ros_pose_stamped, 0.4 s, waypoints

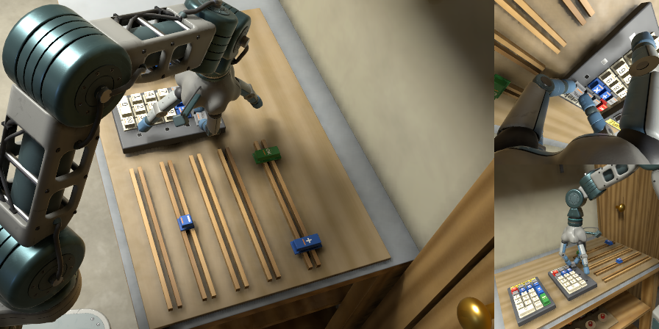R 472 330 62, -5 20 -98, -24 95 21, 14, tips 0 -16 157, 108 0 150, 0 18 157, -107 0 151. Camera 406 -336 865, 14 56 -82, 99 -10 10
pose: {position: {x: 0.4724, y: 0.3303, z: 0.0624}, orientation: {x: 0.120, y: -0.987, z: -0.103, w: 0.012}}
gripper: {position: 0.0142}
thumb: {thumb_x: 0.0000, thumb_y: -0.0156, thumb_z: 0.1570}
index: {index_x: 0.1077, index_y: 0.0000, index_z: 0.1503}
middle: {middle_x: 0.0000, middle_y: 0.0176, middle_z: 0.1571}
ring: {ring_x: -0.1072, ring_y: 0.0000, ring_z: 0.1507}

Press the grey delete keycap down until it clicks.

pose: {position: {x: 0.4725, y: 0.3304, z: 0.0573}, orientation: {x: 0.120, y: -0.987, z: -0.103, w: 0.011}}
gripper: {position: 0.0002}
thumb: {thumb_x: 0.0000, thumb_y: -0.0126, thumb_z: 0.1560}
index: {index_x: 0.1074, index_y: 0.0000, index_z: 0.1505}
middle: {middle_x: 0.0000, middle_y: 0.0105, middle_z: 0.1541}
ring: {ring_x: -0.1071, ring_y: 0.0000, ring_z: 0.1508}
